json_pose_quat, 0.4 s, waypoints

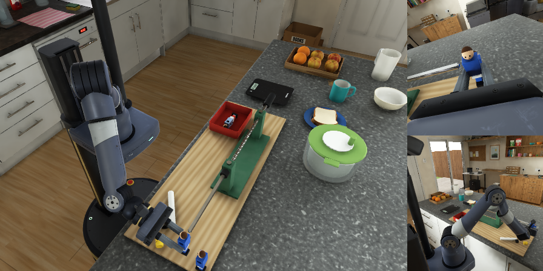R 625 -249 114, 93 12 -33, 13 -99 1, 29. Base. Camera 894 -537 899, -42 60 -69, 82 58 1
{"arm": {"position": [0.625, -0.249, 0.114], "rotation": [0.036, -0.815, -0.057, -0.576], "gripper": 0.029}, "base": [0.000, 0.000, 0.000]}

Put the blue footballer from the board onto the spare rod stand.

{"arm": {"position": [0.624, -0.234, 0.114], "gripper": 0.000}}
